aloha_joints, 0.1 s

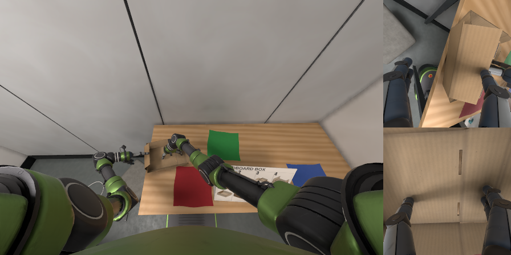R joints -36 30 37 44 -60 89, 483 150 16, 0 0 -100, 27 -96 0, 126, tips 0 -75 146, 12 74 146, -12 74 146. L joints 47 9 68 63 -108 63, 441 375 81, 25 -43 -87, 25 -83 49, 126, tips 0 75 145, 12 -74 147, -12 -74 147. Torso joints 752. Base. Camera 101 1 967, 56 0 -83, -1 -100 0
[0.822, 0.159, 1.194, 1.106, -1.885, 1.091, 1.00, 0.000, 0.075, 0.145, 0.012, -0.074, 0.147, -0.012, -0.074, 0.147, -0.623, 0.525, 0.641, 0.770, -1.041, 1.562, 1.00, 0.000, -0.075, 0.146, 0.012, 0.074, 0.146, -0.012, 0.074, 0.146, 0.752, 0.000, 0.000, 0.000]

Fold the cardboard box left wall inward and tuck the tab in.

[0.795, 0.161, 1.187, 1.094, -1.874, 1.095, 1.00, 0.000, 0.072, 0.147, 0.012, -0.073, 0.147, -0.012, -0.073, 0.147, -0.624, 0.541, 0.577, 0.782, -1.012, 1.534, 0.93, 0.000, -0.070, 0.147, 0.012, 0.070, 0.148, -0.012, 0.067, 0.149, 0.751, 0.000, 0.000, 0.000]
